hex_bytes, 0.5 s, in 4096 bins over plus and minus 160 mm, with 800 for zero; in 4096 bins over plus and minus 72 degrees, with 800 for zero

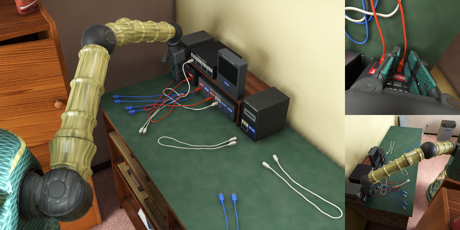R 3 997 1566, 11 99 7, -49 -1 87, 22. Base. Camera 1862, -2 62 78, 100 3 0

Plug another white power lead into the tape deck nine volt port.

9F67FB60F80D801870C21800800800
